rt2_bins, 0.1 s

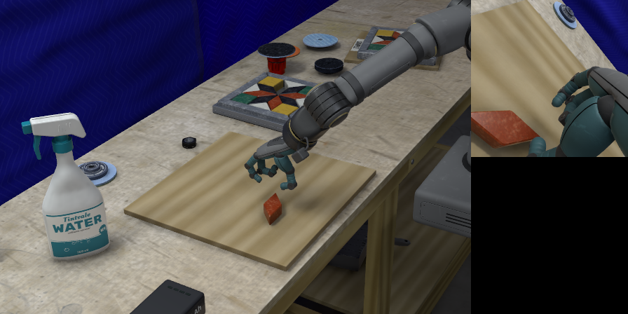R 365 431 55, 0 0 -100, 100 0 0, 26, tips 13 13 90, 13 66 92, 5 36 62. Base. Camera -273 1466 802, 50 -72 -49, -83 -55 -4

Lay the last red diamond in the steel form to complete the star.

0 125 132 127 128 128 128 172 128 128 128 128 128 128 128 128 128 128 128 128
